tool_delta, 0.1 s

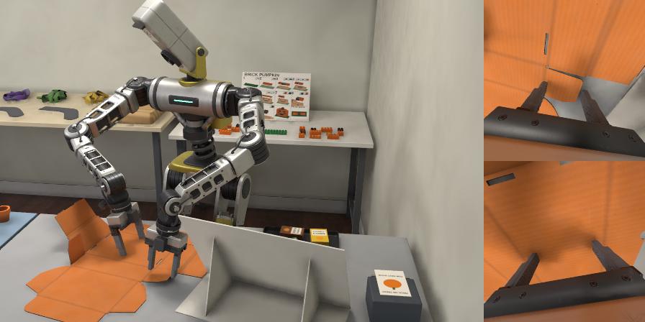R -352 836 1428, 21 97 -8, 34 0 94, 102. L -231 824 1261, -16 98 -7, 93 13 -36, 64. Base. Camera 853, 0 36 93, 100 0 0

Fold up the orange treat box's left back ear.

R502501509500500499499 L501495509501500500500 B500500500
